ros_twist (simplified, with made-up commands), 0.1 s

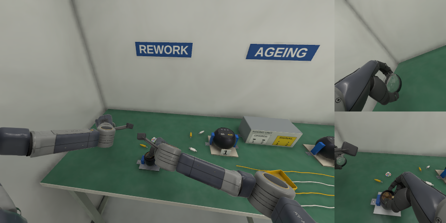R 513 158 871, 10 55 -83, 98 -19 0, 14, tips 15 26 125, 15 67 125, 6 43 75, -10 40 67, -22 39 60. L 624 412 899, 44 30 -85, -69 -49 -53, 51, tips 15 -12 124, 24 -79 125, 6 -79 125, -10 -43 56, -22 -41 51. Base. Camera 122 16 1374, 82 13 -56, 16 -99 0

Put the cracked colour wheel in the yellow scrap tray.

right_twist: {linear: {x: 0.004, y: 0.012, z: -0.020}, angular: {x: 0.00, y: 0.00, z: 0.00}}
right_gripper: {position: 0.014}
right_thumb: {thumb_x: 0.000, thumb_y: 0.000, thumb_z: 0.000}
right_index: {index_x: 0.000, index_y: 0.000, index_z: 0.000}
right_middle: {middle_x: 0.000, middle_y: 0.000, middle_z: 0.000}
right_ring: {ring_x: 0.000, ring_y: 0.000, ring_z: 0.000}
right_little: {little_x: 0.000, little_y: 0.000, little_z: 0.000}
left_twist: {linear: {x: 0.000, y: 0.000, z: 0.000}, angular: {x: 0.00, y: 0.00, z: 0.00}}
left_gripper: {position: 0.037}
left_thumb: {thumb_x: 0.000, thumb_y: 0.000, thumb_z: 0.000}
left_index: {index_x: 0.000, index_y: 0.000, index_z: 0.000}
left_middle: {middle_x: 0.000, middle_y: 0.000, middle_z: 0.000}
left_ring: {ring_x: 0.000, ring_y: 0.000, ring_z: 0.000}
left_little: {little_x: 0.000, little_y: 0.000, little_z: 0.000}
cmd_vel: {linear: {x: 0.000, y: 0.000}, angular: {z: 0.00}}
